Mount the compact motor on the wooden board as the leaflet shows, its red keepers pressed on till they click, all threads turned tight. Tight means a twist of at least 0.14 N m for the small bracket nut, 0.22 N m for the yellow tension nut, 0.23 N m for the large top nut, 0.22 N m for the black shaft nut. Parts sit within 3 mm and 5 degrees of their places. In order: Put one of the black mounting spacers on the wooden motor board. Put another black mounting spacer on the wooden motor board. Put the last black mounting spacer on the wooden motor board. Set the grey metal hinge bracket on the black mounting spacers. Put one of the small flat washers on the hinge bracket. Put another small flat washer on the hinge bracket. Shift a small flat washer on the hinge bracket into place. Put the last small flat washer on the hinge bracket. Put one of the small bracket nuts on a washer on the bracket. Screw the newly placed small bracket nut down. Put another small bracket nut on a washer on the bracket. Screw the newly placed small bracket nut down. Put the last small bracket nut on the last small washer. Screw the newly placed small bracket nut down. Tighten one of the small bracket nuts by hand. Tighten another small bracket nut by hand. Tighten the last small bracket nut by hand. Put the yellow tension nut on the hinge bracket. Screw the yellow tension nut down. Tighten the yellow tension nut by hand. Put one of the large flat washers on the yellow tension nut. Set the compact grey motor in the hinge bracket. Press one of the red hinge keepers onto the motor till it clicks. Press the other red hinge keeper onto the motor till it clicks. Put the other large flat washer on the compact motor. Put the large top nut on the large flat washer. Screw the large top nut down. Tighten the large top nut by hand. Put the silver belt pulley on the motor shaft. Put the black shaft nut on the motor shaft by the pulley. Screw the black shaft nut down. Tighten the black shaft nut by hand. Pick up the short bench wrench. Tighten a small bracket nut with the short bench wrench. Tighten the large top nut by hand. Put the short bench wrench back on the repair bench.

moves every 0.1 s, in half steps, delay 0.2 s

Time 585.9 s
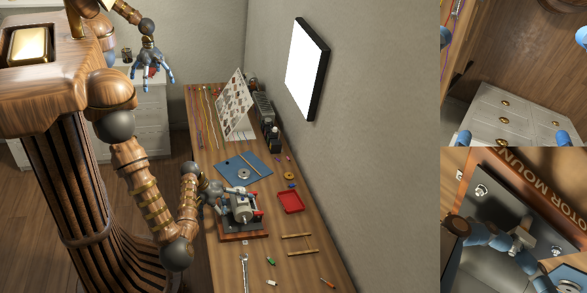C541 R518820513554584503495500600012t500485663i624500674m500516664r366500667e476752408 L418744669500600499485499401196t500610679i610500679m500390679r390500679e336611662

R499500498500514500500i496500501r508500505
R500500500500530500500
R498500501501536502500
R497502499501538502500r508498505
R497502499503538501500e460548554
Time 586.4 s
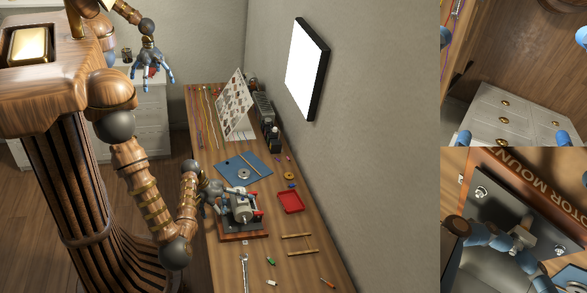C541 R518820513555584495509500600010t500485663i616500677m501515663r367502668e472758414 L418744669500600500485500401196t500610679i610500679m500390679r390500679e336611662

R497502499503536501500
R497502499503526501500t500525474m498465462r508497505
hold
Ri500500501r508500505
Rr508500505
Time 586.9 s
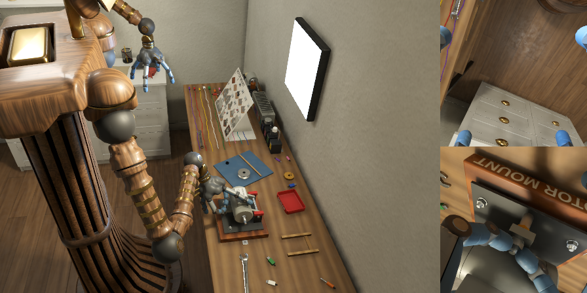C541 R518820513552583481534500594010t500485664i616500677m502515663r368500669e466766423 L418744669500600499485500401196t500610679i610500679m500390679r390500679e336611662

Rt500520481m498471473r506500503
Rt500507494i499500500m499489492r501501501
Rt500499500i500500499m500500501r498501499
Rt500499500m500501500
Rt500498500m500502500
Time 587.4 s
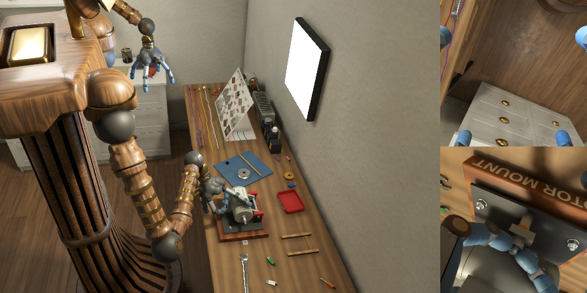C541 R518819513551584481536500593011t500484664i615500677m502515663r370499670e465766424 L418744669500600499485499401196t500610679i610500679m500390679r390500679e336611662

Rt500498500m500503500
Rt500494500i507500497m500506500r497501498
Rt500493500i515500492m499507500r490501493
Rt500496499i517500490m498504500r488501491
Rt500500499i516500490r489501490
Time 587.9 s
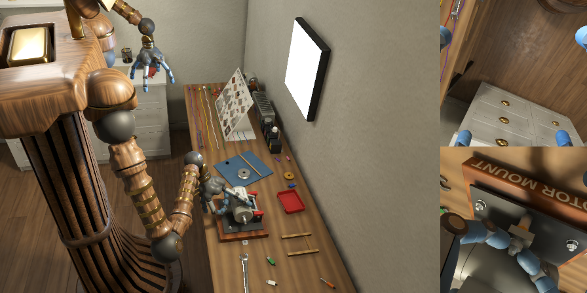C541 R518820513551584481536500593023t500478664i623500673m502521663r365499667e465767424 L418744669500600499485499401196t500610679i610500679m500390679r390500679e336611662

Ri512500492r494500495
Ri509500493r496500496
Ri508500494r495500496
Ri506500495m499500500
Rr498500498
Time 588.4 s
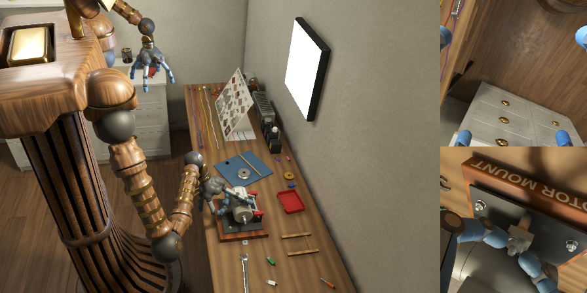C541 R518820513551584481536500593025t500478663i642500660m501522663r356500660e465767424 L418744669500600499485499401196t500610679i610500679m500390679r390500679e335611662

hold
R499500498500496500500
R498500497500490500500
R498498497500484500500
R500498496500480500500
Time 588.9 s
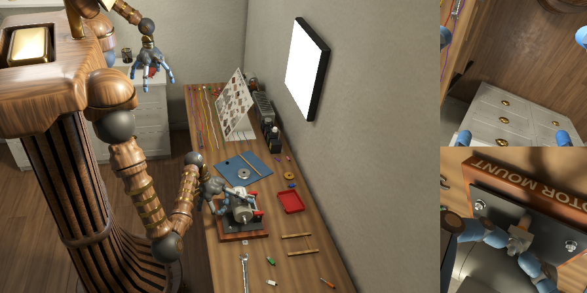C541 R517820513552584483532500595025t500478663i646500658m500522663r354500658e466765422 L418744669500600499485499401196t500610679i610500679m500390679r390500679e336611662

R498498497500476500500
R497498495500472500500
R500500496500474500500
R500500496501478502500
R498498497501484502500
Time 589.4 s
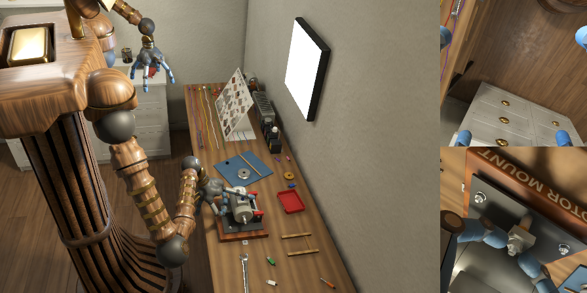C541 R518820513555584494510501599025t500478663i646500658m500522663r354500658e472758413 L418744669500600499485499401196t500610679i610500679m500390679r390500679e336611662

R498498497500490500500
hold
R499500498
Rt500503500m500497500
Rt500505500m500495500
Rt500505500m500495500
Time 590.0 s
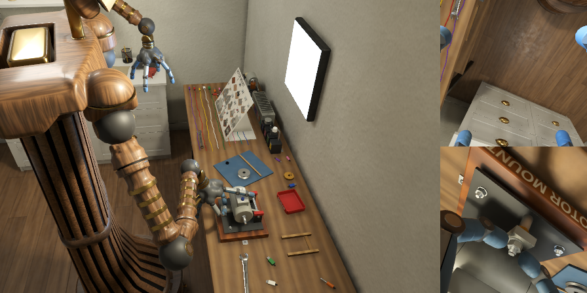C541 R518820513555584498502501600025t500478663i646500658m500522663r354500658e475754410 L418744669500600499485499401196t500610679i610500679m500390679r390500679e335611662

Rt500505500m500495500
Rt500505500m500495500
Rt500504497i499500501m500493495r501500500
Rt500513488i495500504m500478481r505500504
Rt500521479i493500506m501467467r508500506
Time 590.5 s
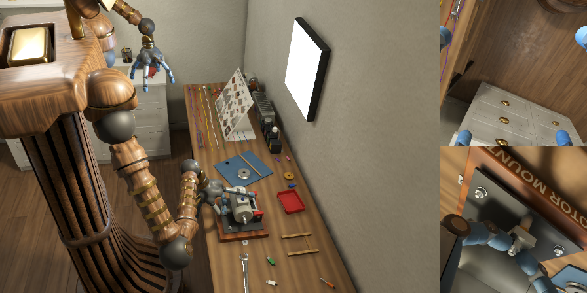C541 R517820513555584498502501600013t500484664i646500658m500517664r354500658e475754410 L418744669500600499485500401196t500610679i610500679m500390679r390500679e335611662

Rt500524477i492500506m501465464r508500506
Rt500525476i492500506m501464463r508500506
Ri492500506m500465464r508500505
Ri492500505m498465465r508500505
Ri492500505r508500505
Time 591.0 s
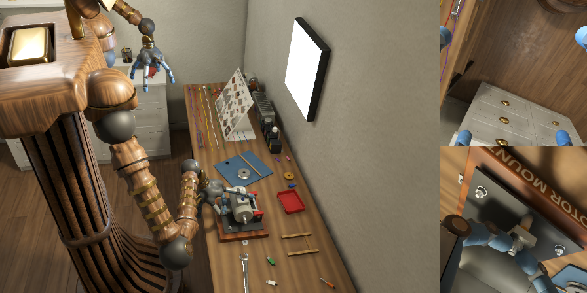C541 R518820513555584498502500600010t500485663i636500665m502515662r365500666e475754410 L419744669500600499485499401196t500610679i610500679m500390679r390500679e335611662

Ri492500505r507500505
Ri492500505r508500505
Rt500525475i491500505
Ri491500504
hold
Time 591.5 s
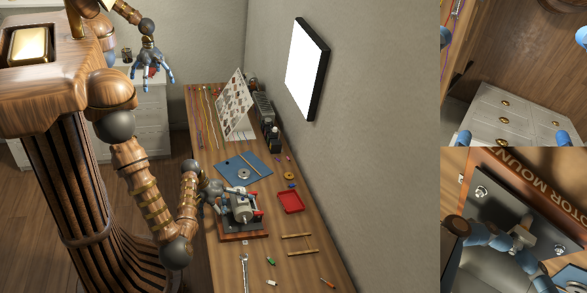C541 R518820513555584499502500600010t500485663i625500673m502515662r369500668e475754410 L418744669500600499485499401196t500610679i610500679m500390679r390500679e335611662

hold
R496502498501514502500e479522520
R497502499501530502500
R497502499500538500500
R497502499500538500500
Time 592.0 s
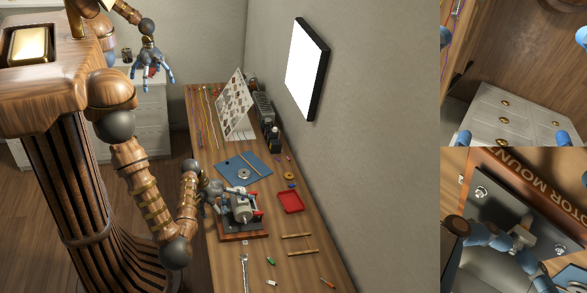C541 R518820513554584495509500600010t500485663i616500676m502515662r368502668e471759414 L419744669500600500485500401196t500610679i610500679m500390679r390500679e335611662

R497502499501540502500t500526474m496466466
R497502499503538501500r508497505
R497502499503526501500
Rr508499504
Rr507500504
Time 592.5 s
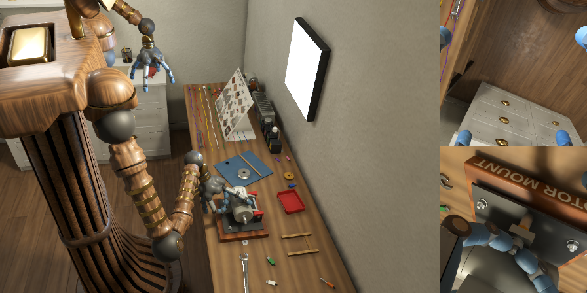C541 R518819513550583477540501592010t500485663i616500676m501515662r373500671e464768427 L419744669500600499485500401196t500610679i610500679m500390679r390500679e336611662

hold
Rt500520481m497472476r503500502
Rt500508494m499489493r501500500
Rt500499500m500500501r499500499
Rt500499500m500501500
Rt500498500m500502500
Rt500498500m500503500
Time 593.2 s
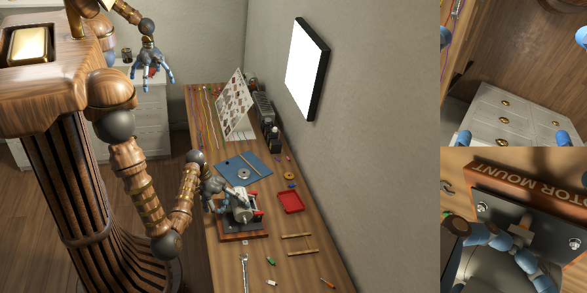C541 R518820513549584477542500591012t500483664i616500676m501515663r376500672e464768427 L418744669500600499485499401196t500610679i610500679m500390679r390500679e336611662

Rt500494500i507500497m500506500r496500498
Rt500494499i518500490m499507500r486500492
Rt500496499i520500488m499505500
Rt500499499i519500487m499504501r487500491
Rt500501500i513500490m498504502r490500492
Ri509500493
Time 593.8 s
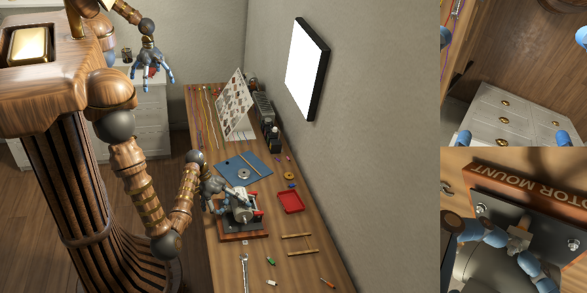C541 R517820513549584477542501591024t500477663i634500667m501520661r364500665e464768427 L418744669500600499485499401196t500610679i610500679m500390679r390500679e336611662

Ri504500497m498504502
Ri503500498r498500498
Rm497505502
R501498497500500500500m497505503
R501498497500494500500
R501500497500488500500
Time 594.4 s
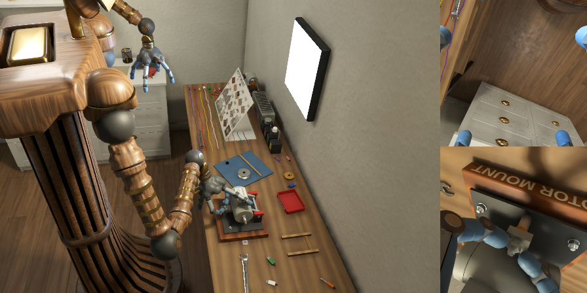C541 R517820513549584477542501591024t500478663i646500657m501521662r355500658e464768427 L418744669500600499485499401196t500610679i610500679m500390679r390500679e336611662

R502500496502480499500
R501498495503472501500e517474459
R500498496501466502500
R497498495500464500500m501498499
R499498494500464500500
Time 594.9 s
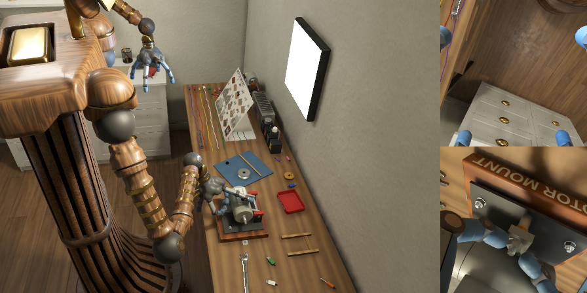C541 R518820513552584485528500596028t500478663i646500657m498525664r355500658e467764420 L419744669500600499485499401196t500610679i610500679m500390679r390500679e336611662

R500500496503462501500m502497499
R500500496503462501500m501498499
R499500494501462502500
R500498496501462502500
R500500496501462502500
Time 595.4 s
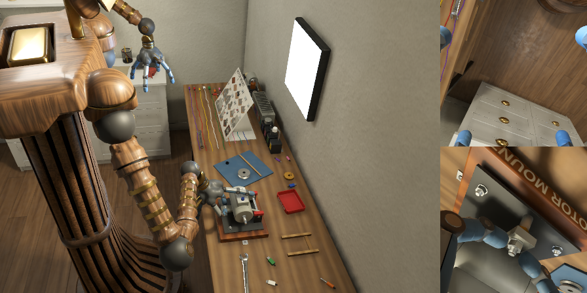C541 R518820513555584504493500600025t500478663i646500657m500523663r355500658e477751407 L418744669500600499485499401196t500610679i610500679m500390679r390500679e335611662

R501498495502462499500
R500498496502464499500e529438466
R500498496501466502500
R500498496501470502500
R501500497501476502500
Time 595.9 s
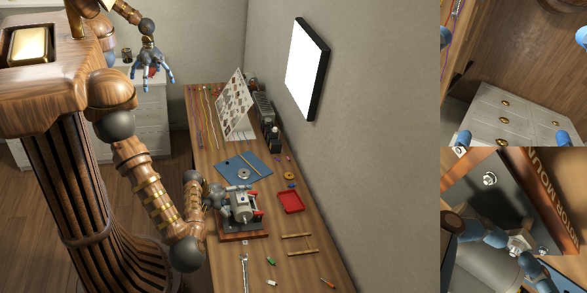C541 R518820513549584524455500590025t500478663i646500657m500522663r355500658e488731395 L419744669500600499485499401196t500610679i610500679m500390679r390500679e336611662

R501500497500484500500
hold
hold
hold
R499498498t500505500m500495500
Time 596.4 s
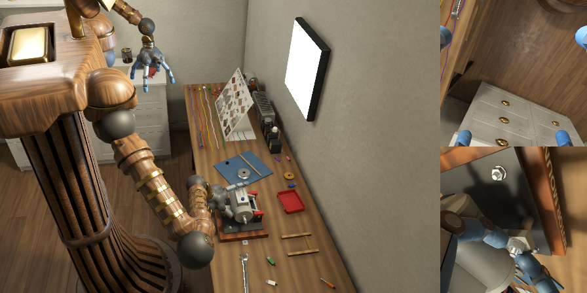C541 R518820513544584531442500582025t500478663i646500657m500522663r355500658e492725394 L419744669500600500485500401196t500610679i610500679m500390679r390500679e336611662

hold
Rt500505500m500495500
Rt500505500m500499500
Rt500505500
Rt500505500m500500499
Rt500504496i499500501m500491494r501500501
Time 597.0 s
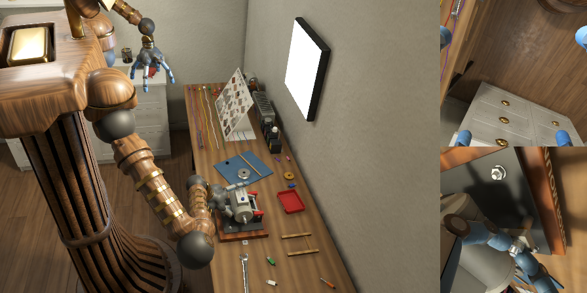C541 R518820513544584531442500582014t500485663i646500657m500519664r355500658e492725394 L418744669500600499485500401196t500610679i610500679m500390679r390500679e336611662

Rt500513488i494500505m500476482r504500504
Rt500521479i493500506m500466467r507500506
Rt500523477i492500506m500464463r508500506
Rt500524477i492500506m500463463r508500506
Rt500521480i492500506m500466468r508500506
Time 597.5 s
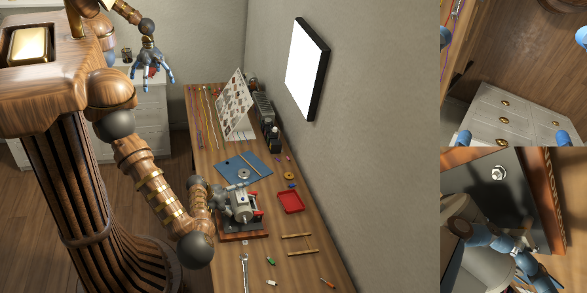C541 R518820513544584531442500582010t500487662i640500662m500517662r359500662e492724394 L419744669500600499485500401196t500610679i610500679m500390679r390500679e336611662

Rt500518484i492500505m500470474r508500505
Rt500517484i492500505m500472475r508500505
Rt500518483i492500505m500470473r508500505
Rt500521480i492500505m500467469
Rt500523478i491500505m500465465
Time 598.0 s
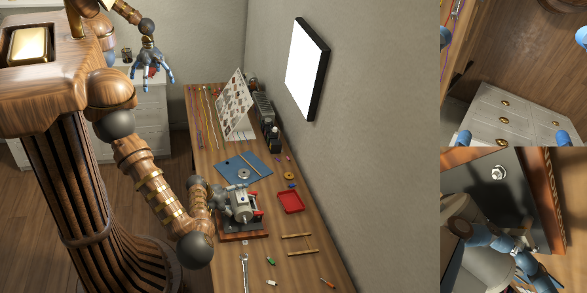C541 R518820513544584531442500582010t500487662i628500671m500517663r364499665e491725393 L418744669500600500485500401196t500610679i610500679m500390679r390500679e336611662

Rt500524476m500464462
hold
Ri497500501
hold
R499500498501508502500
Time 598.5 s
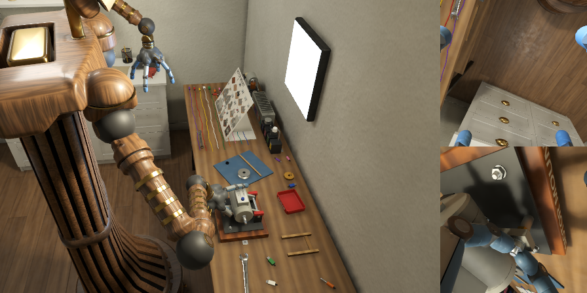C541 R518820513545584531442500582010t500487662i618500676m500517663r364499665e491725393 L418744669500600499485500401196t500610679i610500679m500390679r390500679e336611662

R497500499501522502500
R497500499500532500500
R497502499500536500500i499500500r508500505e461568524
R497502499500536500500r508500505
R498502501500536500500m499464463r508500505
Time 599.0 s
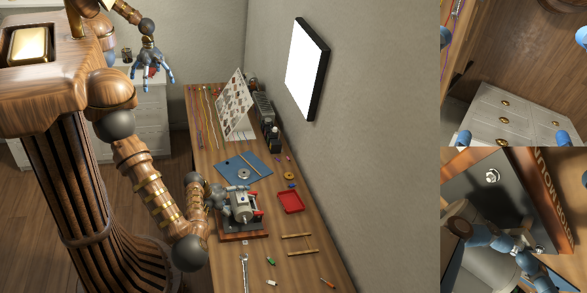C541 R518819513549584524456500590010t500487663i616500677m501517663r367500667e487731395 L419744669500600500485500401196t500610679i610500679m500390679r390500679e336611662

R498502501501538502500r508500505
R497502499501538502500t500525474r508500505
R497504499500538500500
R497504499500538500500t500526473m495464464r508499505
R497504499501538502500
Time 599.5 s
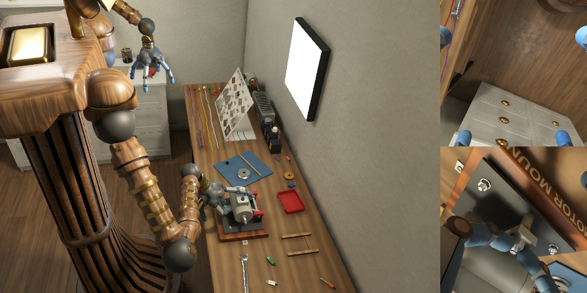C541 R518819513555584505491500600011t500486664i615500677m504517662r371501670e477750406 L419744669500600499485499401196t500610679i610500679m500390679r390500679e336611662

R497506499501538502500e460554550
R497506499501530502500t500527471m492465466r508498505
R496506498501516502500
hold
Rt501527470m491466467
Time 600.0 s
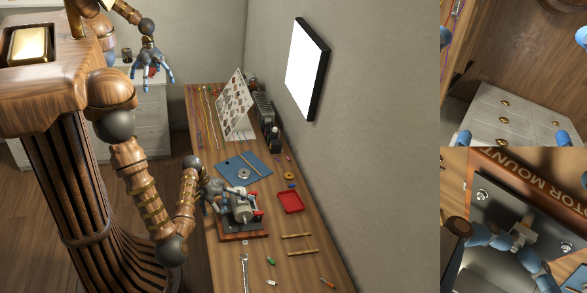C541 R518819513554583490516501599011t500485665i615500677m506516662r370503670e470760416 L418744669500600499485499401196t500610679i610500679m500390679r390500679e336611662

hold
Rt500516486m496480486r504499503
Rt500500501m500499500r501500500
Rt500499500m500501500r501500500
Rt500498500m500502500
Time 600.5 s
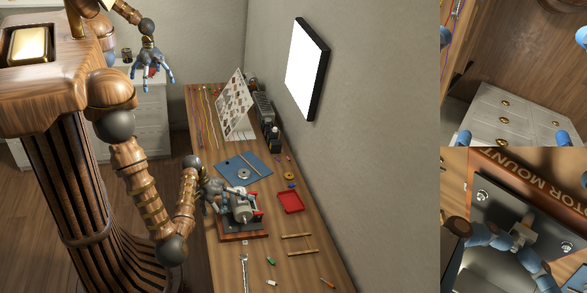C541 R518819513554583490517501599011t500485665i615500677m506516662r369503669e470760416 L418744669500600499485499401196t500610679i610500679m500390679r390500679e336611662

Rt500498500m501502500
R497504499503502501500t500497499i502500499m500503500r502499502
Rt500492498i513500493m498506500r498497499
Rt500493497i517500491m496505500r494496496
Rt500496498i521500487m496502501r492496494
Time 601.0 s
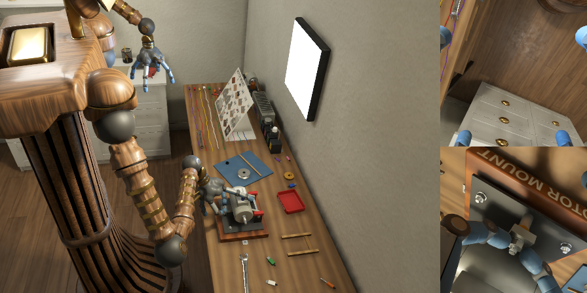C541 R518820513554584490518500598021t500480665i619500675m505520662r365503666e470761416 L418744669500600499485499401196t500610679i610500679m500390679r390500679e336611662

Rt500501499i517500489m497500501r491497493
Rt500502500i513500491r493499494
Ri507500494m499500500r496501497
hold
Ri503500497
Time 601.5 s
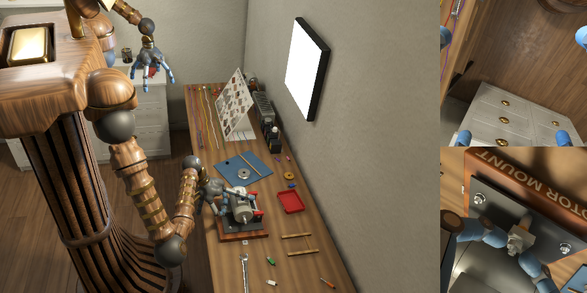C541 R518820513553584490518500598025t500477663i644500660m501522663r355499659e469761416 L418744669500600499485500401196t500610679i610500679m500390679r390500679e336611662

hold
R500498496500498500500i505500496
R498498497500492500500i505500496
R498500497500484500500i503500497
R500500496500478500500
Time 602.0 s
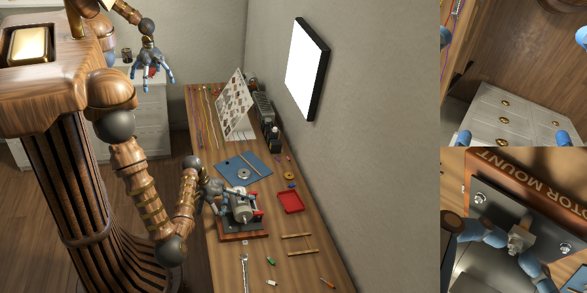C541 R518820513554584492515500599025t500477663i645500658m500522663r354500658e470760415 L418744669500600499485499401196t500610679i610500679m500390679r390500679e336611662

R500498496500472500500
R500498496502468499500i503500497
R497500495502466499500
R497500495500464500500
R500500496501466502500
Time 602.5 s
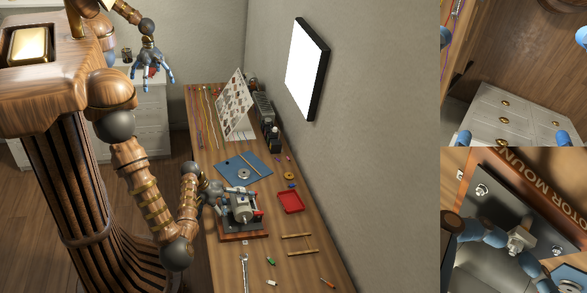C541 R518820513555584506489500599025t500477663i643500660m500522663r354500658e477749405 L419744669500600499485499401196t500610679i610500679m500390679r390500679e336611662

R500500496501470502500e522454468
R500498496500476500500
R498498497500484500500
R499498498503490501500
hold
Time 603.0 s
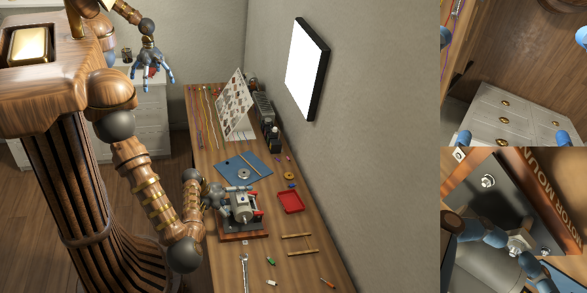C541 R518820513551584519464501593025t500477663i643500660m500522663r354500658e484738398 L419744669500600499485499401196t500610679i610500679m500390679r390500679e335611662

hold
hold
Rt500505500i503500497m500495500
hold
Rt500505500m500495500
Rt500505500i503500497m500495500
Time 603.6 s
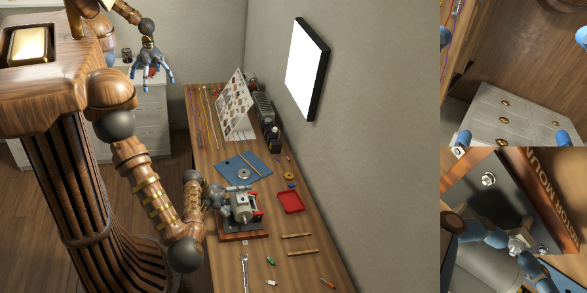C541 R518820513551584521463500593018t500481663i643500660m500519663r354500658e484737397 L418744669500600499485500401196t500610679i610500679m500390679r390500679e336611662

Rt500505500m499500500
Rt500505500
Rt500504496i503500497m500491494r501500501
Rt500513488i500500499m500476481r505500504
Rt500521479i497500503m501465467r507500506
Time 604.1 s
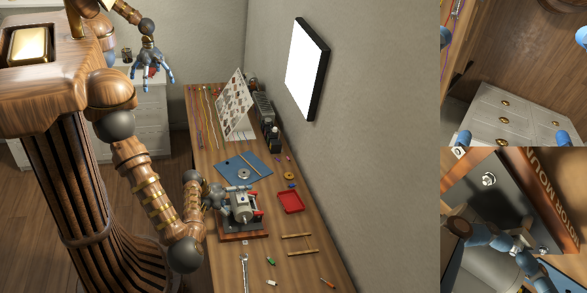C541 R518820513551584521463500593011t500487663i642500661m500517663r354500658e484737397 L418744669500600500485500401196t500610679i610500679m500390679r390500679e336611662

Rt500523477i494500505m501463462r508500506
Rt500524477i494500505r508500506
Ri493500505r508500506
Ri495500504r508500505
Rt500524476i496500503r508500505
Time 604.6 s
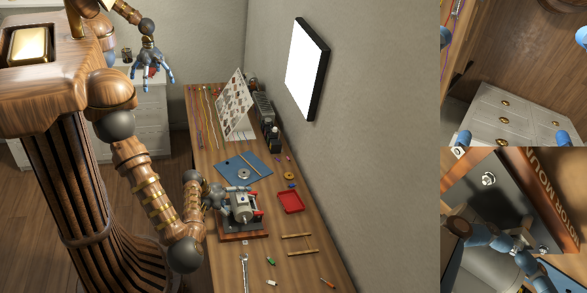C541 R518819513551584521463499593010t500487663i633500668m500516663r365500667e484737397 L418744669500600499485500401196t500610679i610500679m500390679r390500679e335611662

Rr508500505
hold
Rr508500505
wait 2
R499502498498514501500
R497502499498530501500
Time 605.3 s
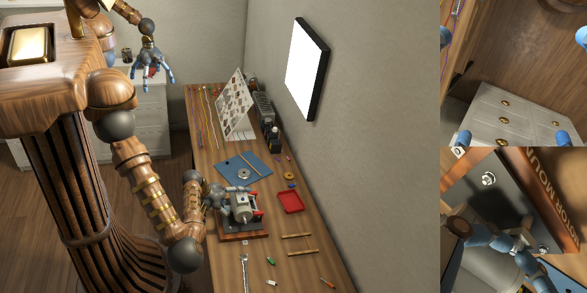C541 R518819513551584521463499593010t500487663i629500671m500516663r368500668e484737397 L418744669500600499485500401196t500610679i610500679m500390679r390500679e336611662

R497502499500536500500
R497502499500536500500m499463463r508499505
R497504499500536500500
R497504499501538502500t500526473m497464463r508499505
R499504498501538502500
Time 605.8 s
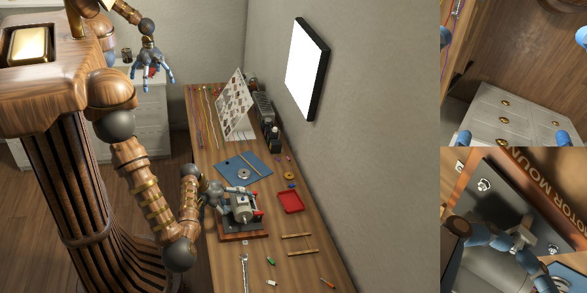C541 R518819513555583504491500600011t500485664i629500671m503516663r371501670e477750406 L418744669500600499485499401196t500610679i610500679m500390679r390500679e336611662

R496506498501538502500e460554550
R496506498501538502500t500527471m494465465r508498505
R496506498501540502500
R496506498501540502500
R495506499502536503500m492465466r508498505
